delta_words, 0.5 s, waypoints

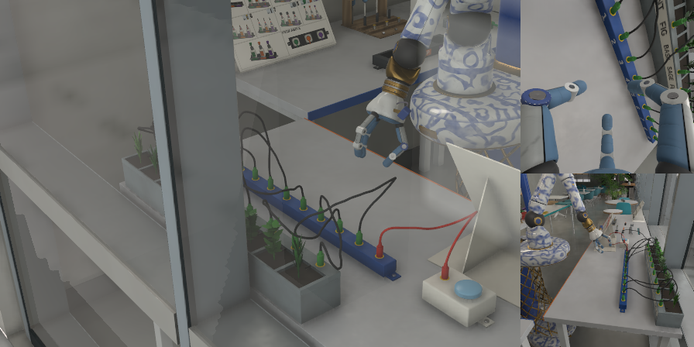R 208 875 1711, -40 84 -37, -90 -27 35, 67, tips 0 -42 144, 36 21 144, -35 20 144. Base. Camera 1013, -2 47 88, 100 5 0

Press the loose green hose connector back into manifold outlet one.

done
